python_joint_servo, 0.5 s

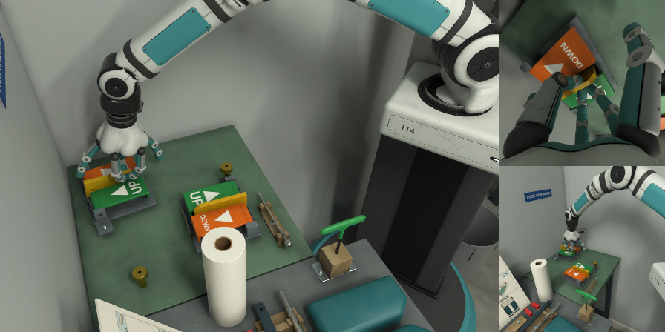R joints 54 54 72 0 44 -114, 471 -564 60, 9 -13 -99, 50 87 -6, 5, tips 0 -10 146, 89 -29 145, 6 9 146, -6 9 145, -89 -29 145. Torso joints 678. Base. Camera 918 60 754, -61 -40 -69, -54 84 0
arm.servo_j([0.941, 0.948, 1.262, -0.002, 0.776, -1.993])
arm.gripper.move(0.005)
arm.move_thumb(0.000, -0.010, 0.146)
arm.move_index(0.089, -0.029, 0.145)
arm.move_middle(0.006, 0.009, 0.146)
arm.move_ring(-0.006, 0.009, 0.145)
arm.move_little(-0.089, -0.029, 0.145)
torso.move(0.678)
base.move(0.000, 0.000, 0.000)

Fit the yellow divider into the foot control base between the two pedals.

arm.servo_j([0.948, 1.038, 1.090, 0.012, 0.967, -2.005])
arm.gripper.move(0.019)
arm.move_thumb(0.000, 0.020, 0.122)
arm.move_middle(-0.007, -0.016, 0.125)
arm.move_ring(0.007, -0.014, 0.125)
